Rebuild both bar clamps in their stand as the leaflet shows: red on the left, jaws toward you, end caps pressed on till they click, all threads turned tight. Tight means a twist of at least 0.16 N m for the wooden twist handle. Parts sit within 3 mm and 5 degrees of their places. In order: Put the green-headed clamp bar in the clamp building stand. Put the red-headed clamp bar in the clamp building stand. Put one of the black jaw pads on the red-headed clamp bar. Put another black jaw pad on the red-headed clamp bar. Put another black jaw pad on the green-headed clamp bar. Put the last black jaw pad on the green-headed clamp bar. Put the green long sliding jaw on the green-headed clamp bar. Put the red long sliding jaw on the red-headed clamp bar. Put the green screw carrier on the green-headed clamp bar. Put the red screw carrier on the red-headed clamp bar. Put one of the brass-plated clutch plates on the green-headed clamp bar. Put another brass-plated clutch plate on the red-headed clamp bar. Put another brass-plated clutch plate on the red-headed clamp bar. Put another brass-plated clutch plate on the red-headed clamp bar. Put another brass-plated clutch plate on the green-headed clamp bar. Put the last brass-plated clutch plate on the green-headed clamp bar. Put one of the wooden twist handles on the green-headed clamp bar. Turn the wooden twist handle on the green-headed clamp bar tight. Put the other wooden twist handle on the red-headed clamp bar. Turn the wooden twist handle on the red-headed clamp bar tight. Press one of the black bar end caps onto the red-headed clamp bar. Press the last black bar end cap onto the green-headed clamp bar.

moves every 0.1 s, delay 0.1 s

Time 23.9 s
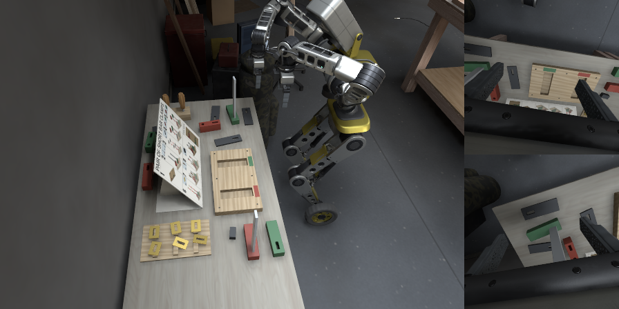C548 R530717569500600500503500400110e556654636 L551693503500600500503500400110e606641458

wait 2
R501500497498500499500
R503501494496501498500
R505501490494501498500
R506501486491501497500e500502504
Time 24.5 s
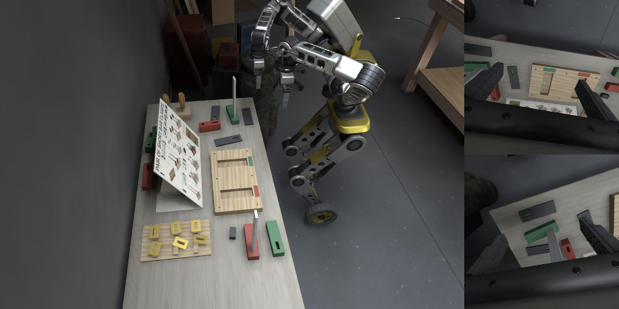C548 R531717567502600496502496400110e556655636 L551693503500600500503500400110e606641458

R507500482488502496500e500502505
R509498479486503494500e499504506
R511496475483504493500e498507508
R511494472481506492500e498508509
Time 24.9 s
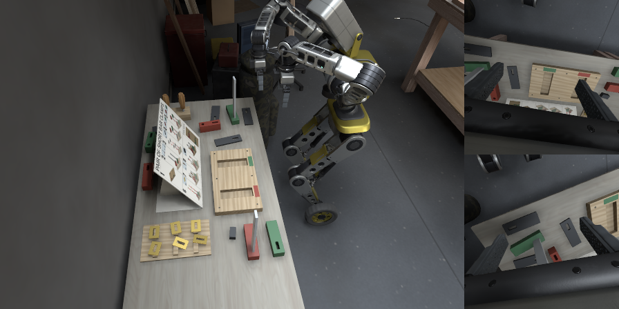C548 R535716559508597477498477403110e556656638 L551693503500600500503500400110e606641458

R511489470479507491500e499508510
R509484468477508491500e499509511
R507479468475510490500e498511512
R504474469474512488500e499511513
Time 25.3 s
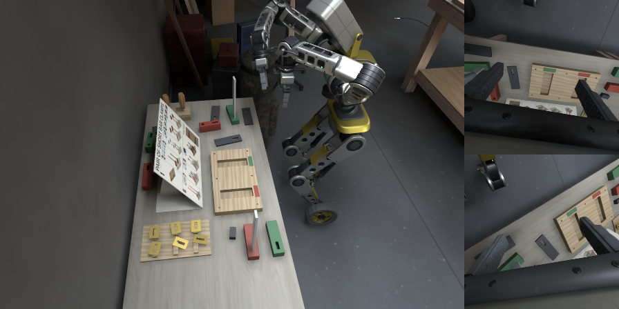C548 R539711545515583446482449416110e555660642 L551693503500600500503500400110e606641458

R500468471473514487500e499512513
R495464475473516486500e500513514
R488460480472518484500e500514515
R481458487472520483500e500516515
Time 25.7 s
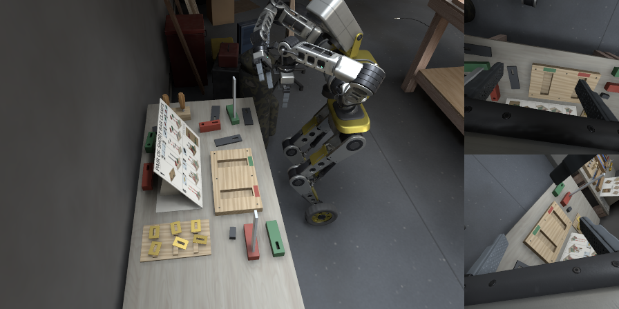C548 R538697533513552415454427449110e555664647 L551693503500600500503500400110e606641458

R473458494473523482500e501516516
R466460502473524482500e502515515
R459465512474526481500
R454472521476528479500
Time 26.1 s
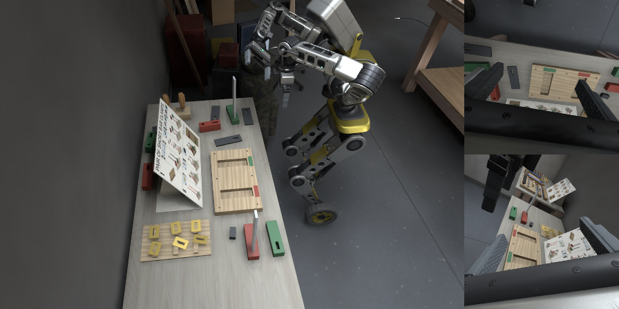C548 R525679532489513401426433500110e555671654 L551693503500600500503500400110e606641458

R451480530478530478500
R449490539480531477500e506514516
R450501547482531476500e506517516
R452513554484532476500e506518515
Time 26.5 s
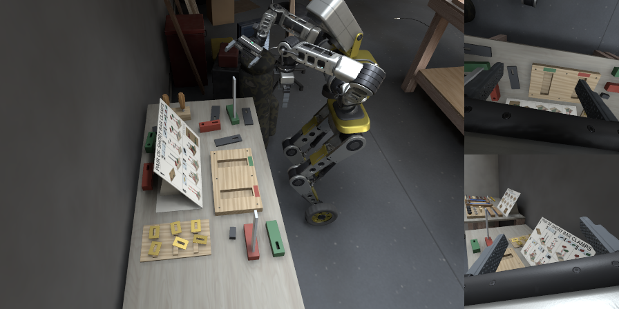C548 R504672547447493415421469552110e557677660 L551693503500600500503500400110e606641458

R459523559487532476500e507515513
R467532563490532475500e509513515
R475538567492532475500e510510514
R485542570495532475500e511509514
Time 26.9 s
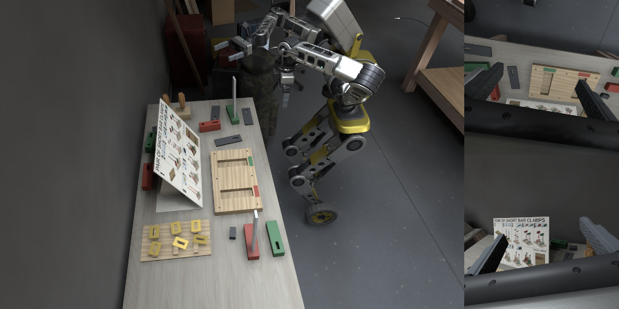C548 R488683573414507450450507586110e561683667 L551693503500600500503500400110e606641458

R496544573498532475500e513506515
R507541576502531475500e516503517
R518535578505528474500
R527526576506525475500
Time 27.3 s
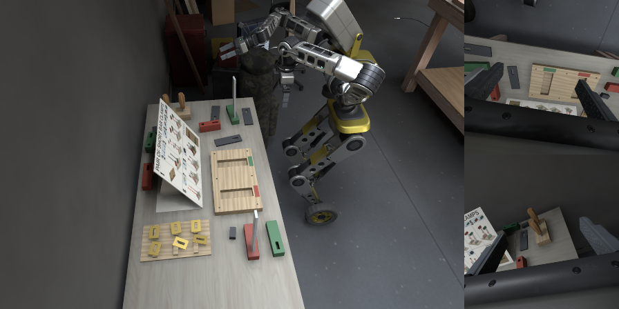C548 R488702605409540492499518598110e567686674 L551693503500600500503500400110e606641458

R533515568506520477500
R535506559505515479500e527490517
R536499549504510481500e527487514
R536496540502507483500e526492513
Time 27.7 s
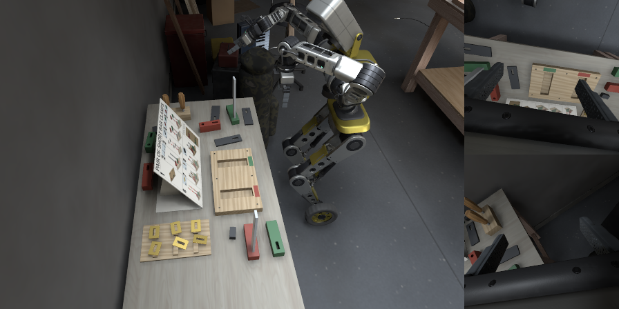C548 R503708633429568518530505595110e578684682 L551693503500600500503500400110e606641458

R534495532500504485500e525494511
R532494525499502486500e523496510
R530494520498500488500e521499508
R527496515497499490500e520502508
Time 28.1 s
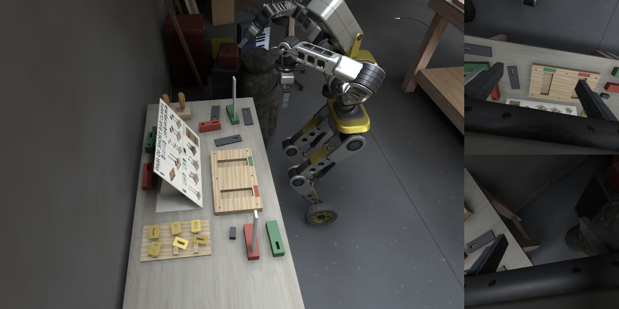C548 R518706646446582521535499594110e590681688 L551693503500600500503500400110e606641458

R524496511496499491500e516502506
R521497508497499492500e512502504
R517498505497499494500e510502503
R512498504498499496500
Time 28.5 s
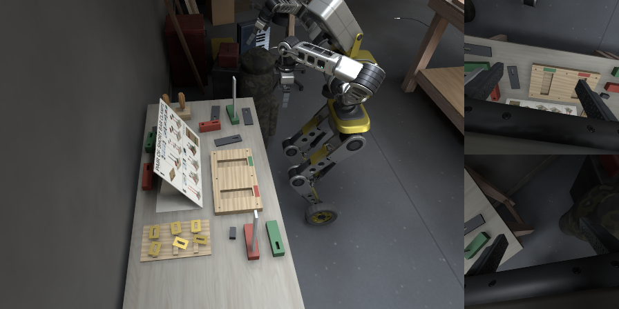C548 R528705650457589516533499594110e597682690 L551693503500600500503500400110e606641458

R508498503499499497500
R505499501499499498500
R502500500
hold
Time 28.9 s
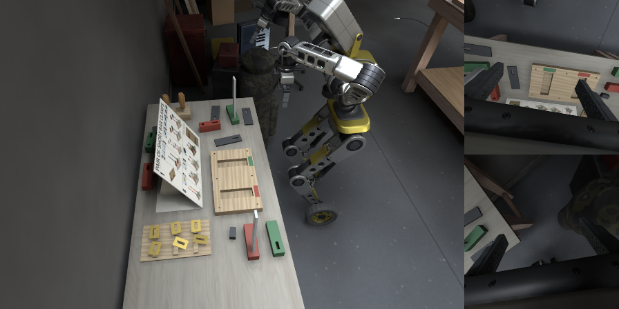C548 R531704651460591513531500595110e599683691 L551693503500600500503500400110e606641458

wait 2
L500500499
L499499497501499501500
L497498493502498502500
L496498490503497504500
L495498487503497505500e511506491
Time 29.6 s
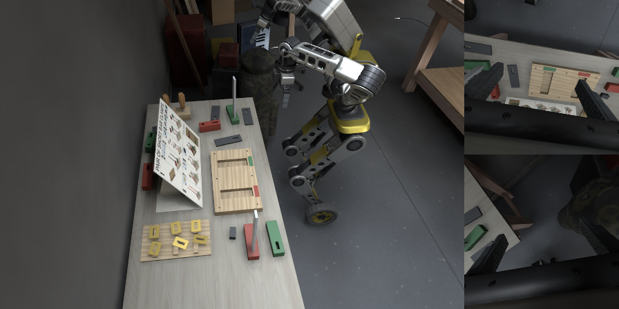C548 R531704651460591513531500595110e600683691 L550692502499600501504501400110e607642456

L494497484504496505500e513507490
L493497481505495506500e514512488
L492498478506495507500e516516485
L492498477507495508500e516519484
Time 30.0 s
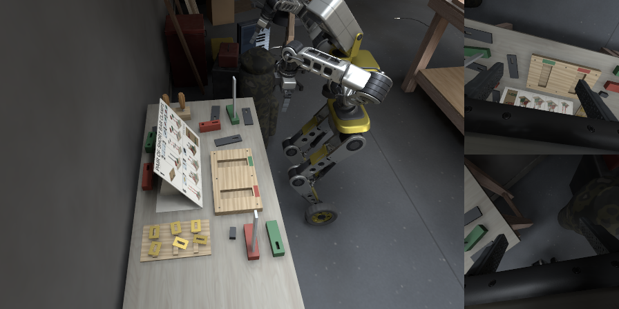C548 R531704651460591513532500595110e600683691 L547691495490599507510508401110e612646452

L491499475508495509500e516523483
L491502474509495509500e516527482
L490504474509495509500e514530482
L488507476509495510500e511534483
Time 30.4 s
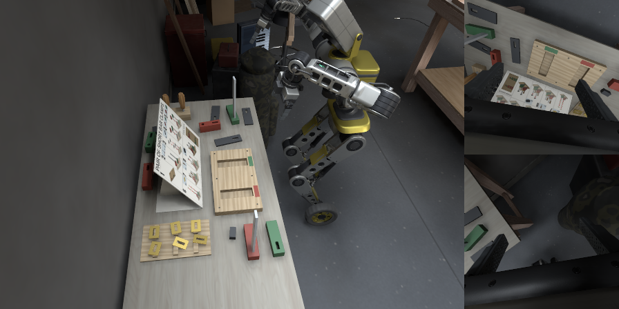C548 R531704651460591513531500595110e600683691 L544691484477596518515522404110e619656444

L487510479510496510500e509538484
L485513482510498510500e505542485
L482515487510499510500e499544487
L479517494511500510500e494545490
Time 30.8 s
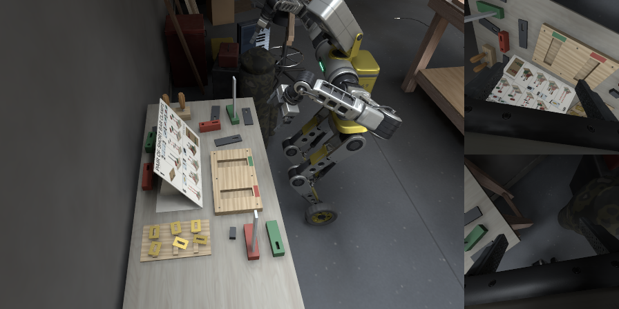C548 R531704651460591513531500595110e600683691 L538695475462587531516539409110e623673437

L476517502511502510500e488544493
L472516511511504510500e481545497
L467512521511505510500e472543500
L464506531512506511500e465540505
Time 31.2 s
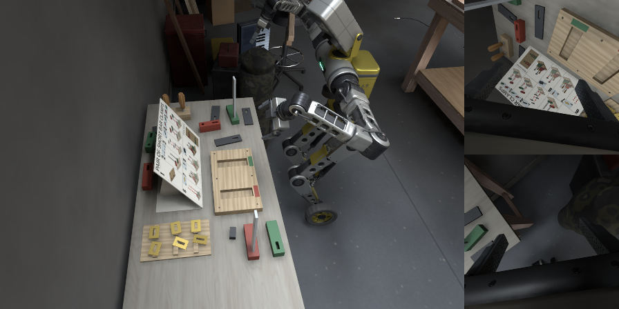C548 R531704651460591513531500595110e600683691 L528702476451574546506556417110e618693434

L463496541512507512500e463532508
L465487546512509511500e458524512
L469478550511512511500e456516515
L473473552508515513500e453509519
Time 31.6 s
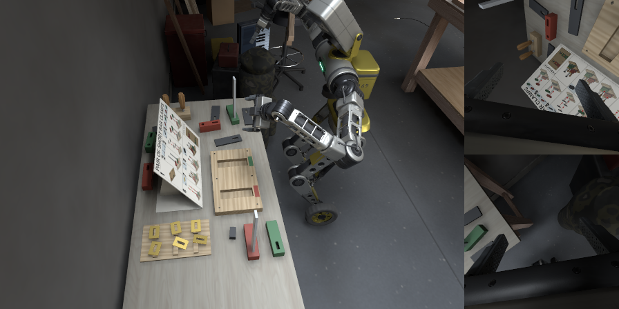C548 R531704651460591513531500595110e600683691 L512702492447556564487569429110e601707438

L478470554503519515500e452501522
L484469556498523517500e451493526
L490469559493527521500e452487530
L497470561489530524500e453479534
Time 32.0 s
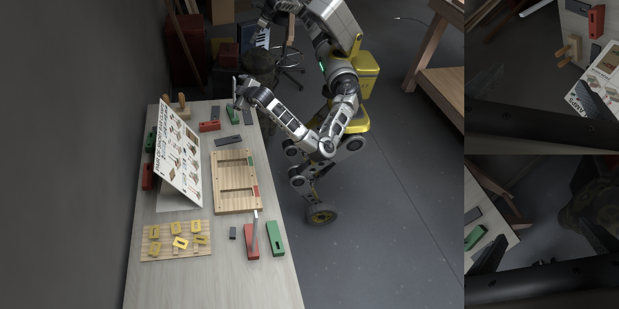C548 R531704651460591513532500595110e600683691 L502689516458542580454566441110e579708447

L503471562487532525500e456471538
L509475562485532524500e461466541
L513484562484531522500e468462543
L514496560482528518500e475459543
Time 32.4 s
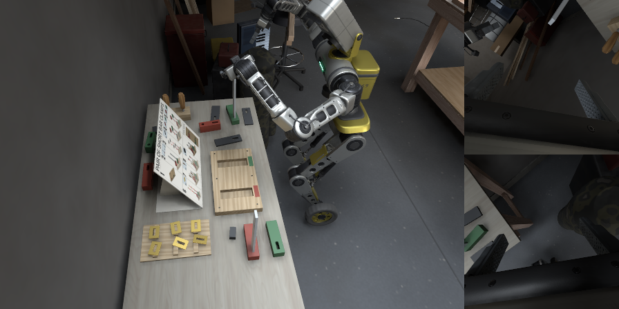C548 R531704651460591513532500595110e599683691 L503677543482547586412532465110e560696464

L512509553479524512500e481461545
L509521543477518506500e488466542
L505530531477510501500e492472538
L501534519478504498500e496478532
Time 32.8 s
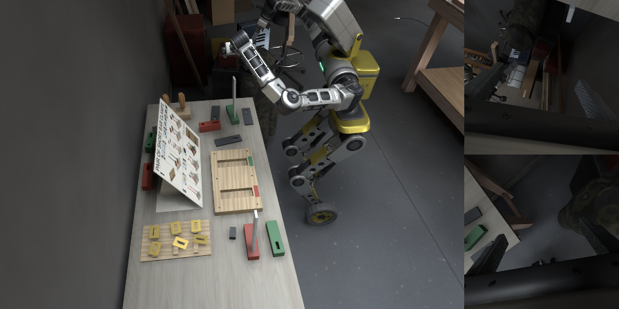C548 R531704651460591513532500595110e600683691 L509680566502570571401508494110e551679484

L498534510479500497500e498482529
L497531504479498497500e500484527
L496527500480496498500e501485525
L495523496482495499500e502487521
